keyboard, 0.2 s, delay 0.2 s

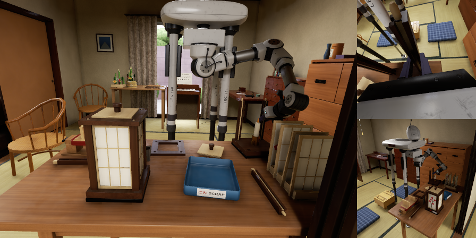R 429 248 904, -14 57 81, 99 0 17, 19. Base. Camera 386, 1 27 96, 100 -3 0

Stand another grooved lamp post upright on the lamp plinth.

> z19
